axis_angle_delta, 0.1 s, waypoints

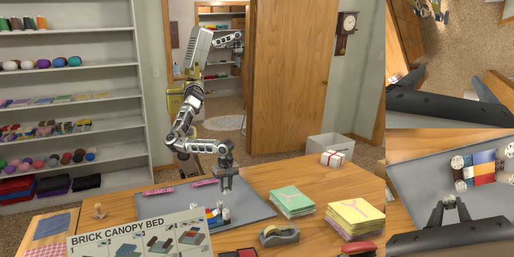R 176 -611 124, 1 0 -100, -95 -32 -1, 30. L 385 337 567, 0 0 -100, 0 100 0, 110. Base. Camera 48 -1600 795, -1 94 -35, 100 -1 -4

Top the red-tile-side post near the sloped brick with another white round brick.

right position: -3.0 -2.7 0.1; rotation: 0.10 0.42 -0.90 0.9; gripper: 2.0
left position: 0.0 0.0 0.0
base: 0.0 0.0 0.0
